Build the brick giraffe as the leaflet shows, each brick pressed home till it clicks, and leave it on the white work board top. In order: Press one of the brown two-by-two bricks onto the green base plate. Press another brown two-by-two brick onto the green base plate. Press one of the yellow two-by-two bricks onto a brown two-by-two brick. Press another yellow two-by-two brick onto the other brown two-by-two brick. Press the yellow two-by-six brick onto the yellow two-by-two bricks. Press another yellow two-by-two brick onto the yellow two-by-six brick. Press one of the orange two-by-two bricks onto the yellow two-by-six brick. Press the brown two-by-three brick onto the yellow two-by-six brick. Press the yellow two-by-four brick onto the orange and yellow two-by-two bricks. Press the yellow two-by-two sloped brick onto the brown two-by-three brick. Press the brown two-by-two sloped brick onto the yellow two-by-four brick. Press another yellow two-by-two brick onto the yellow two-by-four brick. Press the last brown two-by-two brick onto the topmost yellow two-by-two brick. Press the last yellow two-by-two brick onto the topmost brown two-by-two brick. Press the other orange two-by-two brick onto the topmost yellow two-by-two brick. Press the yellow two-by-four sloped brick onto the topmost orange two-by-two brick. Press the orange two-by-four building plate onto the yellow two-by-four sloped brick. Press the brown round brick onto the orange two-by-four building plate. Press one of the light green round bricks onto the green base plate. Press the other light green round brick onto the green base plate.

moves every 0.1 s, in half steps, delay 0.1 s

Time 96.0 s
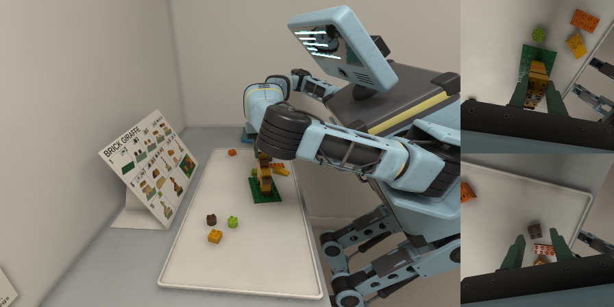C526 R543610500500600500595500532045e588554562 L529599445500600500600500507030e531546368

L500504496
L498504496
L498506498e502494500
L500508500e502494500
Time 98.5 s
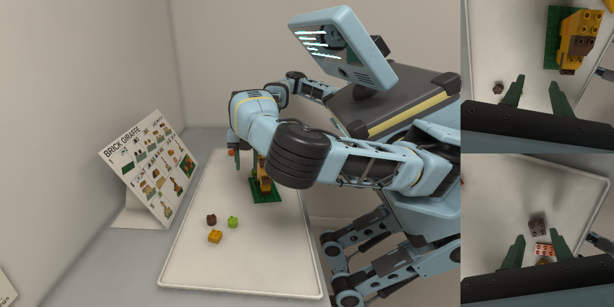C526 R543618494500600500595500532045e582556559 L511599413500600500599500486044e533550340

L437540397500520502500e520530428
R500500500 L437540397500520502500
L437542397498522502500
L438542399498522500500
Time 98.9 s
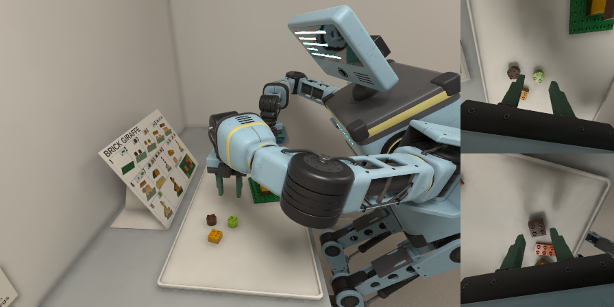C526 R543618494500600500595500532045e582556559 L499606394500600501596500472044e537555328

L444540407500518500500e518520462
L464542438500512502500
L485542472
L497528494
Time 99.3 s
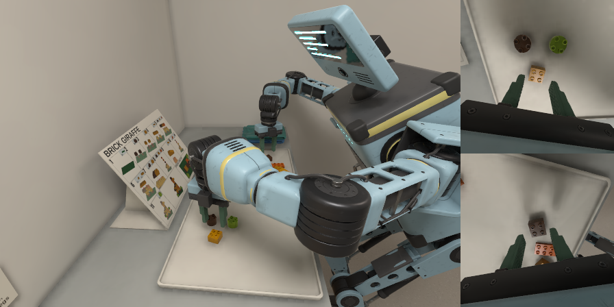C526 R543618494500600500595500532045e582556559 L489616377500600500592500461044e540561320

L498508500
L500500502
hold
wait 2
R500524500
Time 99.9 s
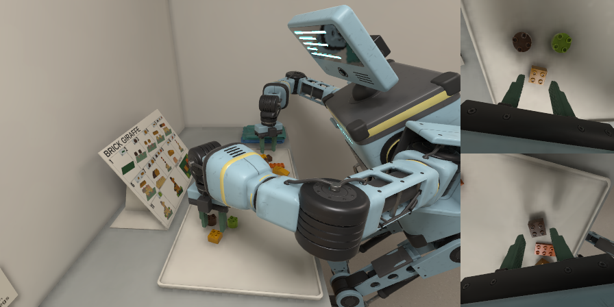C526 R543618494500600500595500532045e582556559 L488618377500600500592500461044e540562320

R500546502
R500546502
R500532502
R502518500
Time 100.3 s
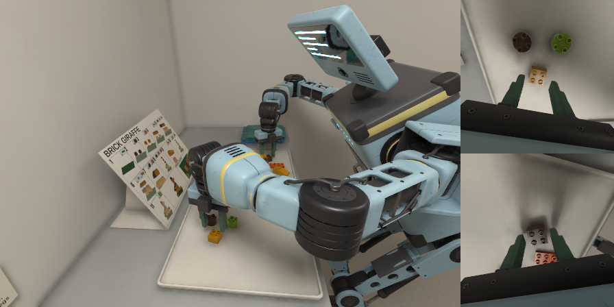C526 R543627494500600500595500532045e581560559 L488618377500600500592500461044e540562320

hold
R500502500
R500500500500500500476
R500500500
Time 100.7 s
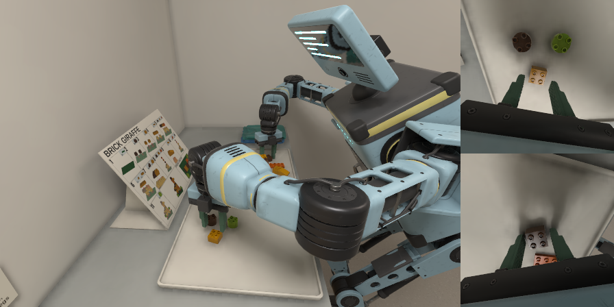C526 R543628494500600500595500532045e581561559 L489618377500600500592500461044e540562320

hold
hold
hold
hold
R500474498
